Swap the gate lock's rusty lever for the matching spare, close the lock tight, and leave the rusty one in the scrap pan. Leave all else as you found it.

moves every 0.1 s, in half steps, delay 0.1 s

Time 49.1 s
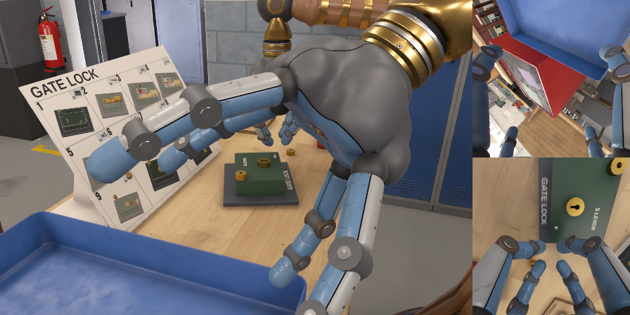C524 R519583455501600500436501577032t500474678i526500678m500526679r475499678e622511441 L498544313428564474553575540195t500610679i610500679m500390679r390500679e647519361

R453492414501592503500e447438394
R454490413502592501500e444432403
R453490414502592501500e444430416
R455492420501586503500e449434432
R463494428501576503500e458442448
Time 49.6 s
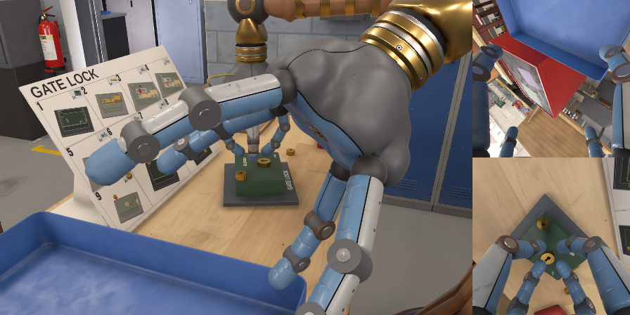C524 R505581432501600500517500599033t500474678i526500678m500526679r475499678e606493416 L498545313428564474553575540195t500610679i610500679m500390679r390500679e647519361

R479502451501558503500e469460466
R493512477501538503500e484480484
R500512494499520502500
hold
hold
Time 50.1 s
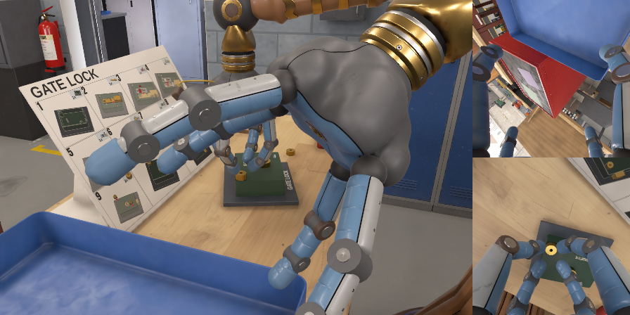C524 R502583425501600500548500588033t500474678i526500678m500526679r475499678e602487411 L498544313428564474553575540195t500610679i610500679m500390679r390500679e647519362

R504498499
hold
R504506499e500512513
R504514499e504524525
R504512501e504518520
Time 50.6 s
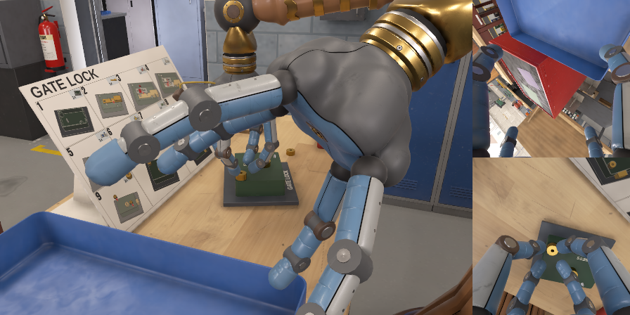C524 R502584425501600500548500588033t500474678i526500678m500526679r475499678e603490414 L498545313428564474553575540195t500610679i610500679m500390679r390500679e647519362

hold
hold
hold
R505498504
R508498507 B502502500
R511500512 B503505500
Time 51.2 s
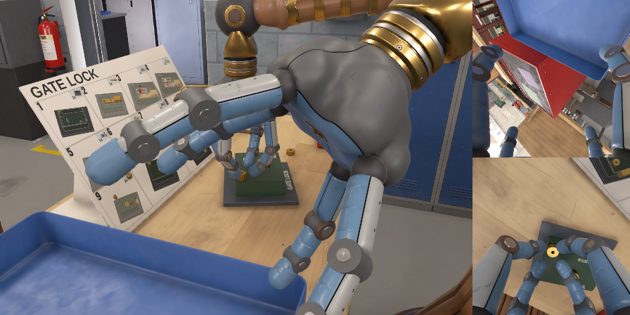C524 R503585425500600500548500588033t500474678i526500678m500526679r475499678e604491414 L498544313428564474553575540195t500610679i610500679m500390679r390500679e646519361

R511500516 B504508500
R513500517 B506510500
R517498518 B507511500
R518498523 B507512500
R517498525 B507512500
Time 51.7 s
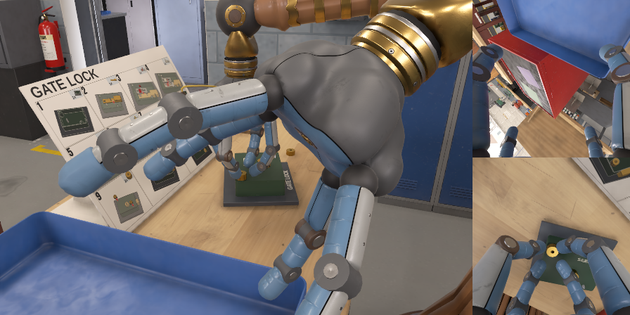C524 R503585425500600500548500588033t500474678i526500678m500526679r475499678e604493410 L494545308428564474553575540195t500610679i610500679m500390679r390500679e643519356

R518498523 B506510500
R515500518 B505508500
R512498515 B504507500
R508498509 B502504500
hold
